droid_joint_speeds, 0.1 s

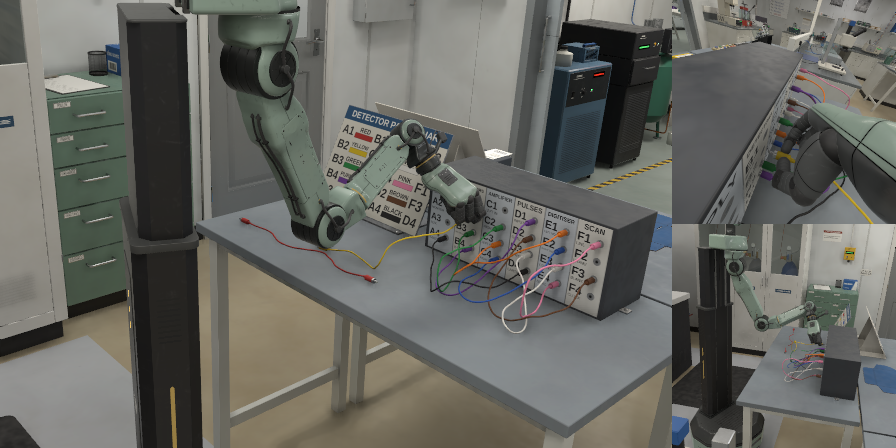R joints -30 21 99 -41 -102 91, 649 169 131, 35 13 -93, 35 -94 1, 0, tips 22 41 128, 26 67 131, 8 54 76, -13 51 68. Torso joints 708. Base. Camera -266 -1411 831, 32 87 -37, 95 -32 4

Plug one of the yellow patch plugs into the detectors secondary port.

[0.00, 0.02, -0.04, 0.00, 0.02, 0.02, 1.00, 0.007, -0.009, 0.006, 0.000, 0.000, 0.000, 0.000, 0.000, 0.000, 0.000, 0.000, 0.000, 0.000, 0.000, 0.000, 0.00]
